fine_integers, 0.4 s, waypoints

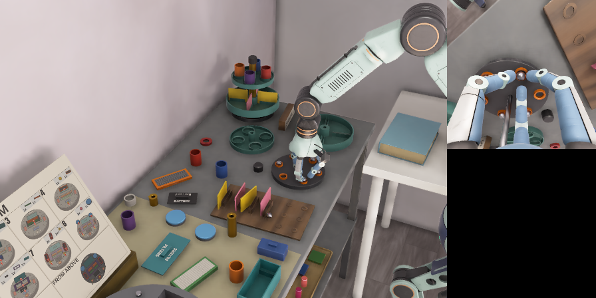R 461 19 47, 0 0 -100, 94 34 0, 21, tips 0 -19 147, 16 9 146, -16 9 146. Base. Camera 232 1248 1025, 30 -76 -58, -94 -35 -3
46079,1927,4658,18032,25706,-36,2108,0,-1923,14686,1565,865,14648,-1598,935,14646,0,0,0

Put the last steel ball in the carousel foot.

49323,12351,10037,11687,29224,-59,4904,0,-3252,14700,2850,1647,14664,-2883,1618,14662,-1,0,0
